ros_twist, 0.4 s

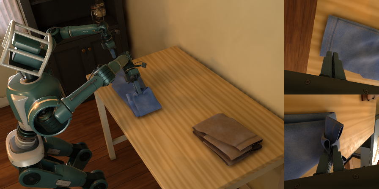R 531 -88 886, 0 -71 -70, 7 -70 71, 7. L 551 335 915, 18 0 -98, 0 -100 0, 3. Base. Camera 50 -1351 1834, 30 76 -58, 90 -43 -10

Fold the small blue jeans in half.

right_twist: {linear: {x: -0.003, y: 0.055, z: -0.058}, angular: {x: -0.22, y: 0.00, z: -0.01}}
right_gripper: {position: 0.007}
left_twist: {linear: {x: 0.000, y: 0.000, z: 0.000}, angular: {x: 0.00, y: 0.00, z: 0.00}}
left_gripper: {position: 0.007}
cmd_vel: {linear: {x: 0.000, y: 0.000}, angular: {z: 0.000}}
